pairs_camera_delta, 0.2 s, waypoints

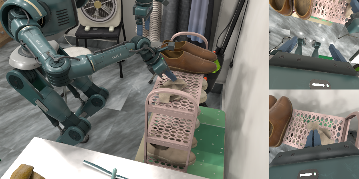R 155 -49 1077, 64 54 54, 16 59 -79, 3. L 39 -247 1142, 0 80 60, -28 58 -77, 110. Camera 1452, 0 -80 -60

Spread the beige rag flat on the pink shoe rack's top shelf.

R: position x=-5 y=+4 z=+33 rotation rx=+0.0 ry=+0.0 rz=+0.0 grip=+3 | L: position x=+0 y=+0 z=+0
